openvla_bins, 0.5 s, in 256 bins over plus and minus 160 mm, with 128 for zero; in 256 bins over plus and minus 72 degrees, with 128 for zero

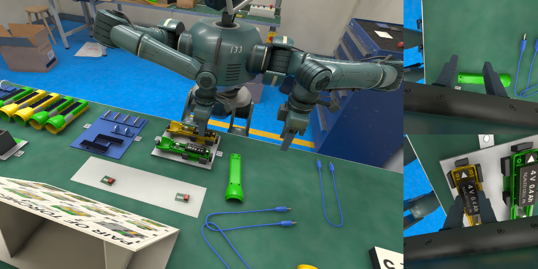R 4 -16 782, -6 73 68, -27 64 -72, 25. L 245 19 651, -7 74 67, -27 64 -73, 44. Base. Camera 571, 6 -74 -67

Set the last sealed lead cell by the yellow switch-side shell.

128 128 128 128 128 128 93 128 128 128 128 128 128 102 128 128 128
